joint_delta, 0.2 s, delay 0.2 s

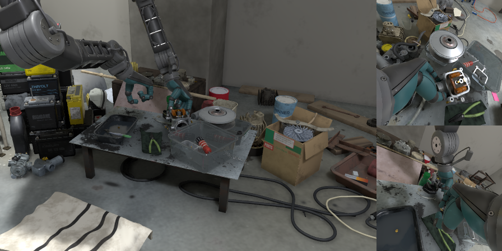R joints 23 23 -83 92 -6 -50 59, 348 34 120, 0 0 -100, 85 53 0, 4, tips 18 33 107, 18 61 108, 6 43 74, -10 40 66. L joints 57 16 -134 52 50 9 121, 478 65 59, -28 -70 -66, -89 -8 46, 17, tips 15 -24 124, 15 -68 125, 7 -45 63, -10 -43 56. Torso joints 10. Base. Camera 459 -1126 639, 4 89 -46, 100 -4 2

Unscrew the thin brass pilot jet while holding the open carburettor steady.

R493457571468481410581500t500500499i500500499m500500500r500500500 L500504504505499498496485t498492498i501508498m500500500r500500500
